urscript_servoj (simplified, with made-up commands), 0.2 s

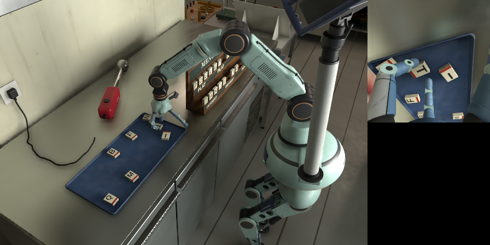R joints -7 35 87 -1 50 -113, 541 70 36, -1 0 -100, -51 86 1, 104, tips 0 -32 147, 98 57 127, -31 18 147. Torso joints 268. Base. Camera 122 1044 971, 23 -71 -66, -95 -30 -1
servoj([-0.1231, 0.6109, 1.5110, -0.0177, 0.8813, -1.9775])
rq_move(68)
set_thumb([0.000, -0.032, 0.147])
set_index([0.098, 0.057, 0.127])
set_middle([-0.031, 0.018, 0.147])
set_torso([0.268])
set_base([0.000, 0.000, 0.0000])

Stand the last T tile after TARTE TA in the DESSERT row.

servoj([-0.1238, 0.6282, 1.5182, -0.0176, 0.8559, -1.9775])
rq_move(67)
set_thumb([0.000, -0.031, 0.147])
set_index([0.097, 0.056, 0.126])
set_base([0.000, 0.000, 0.0001])
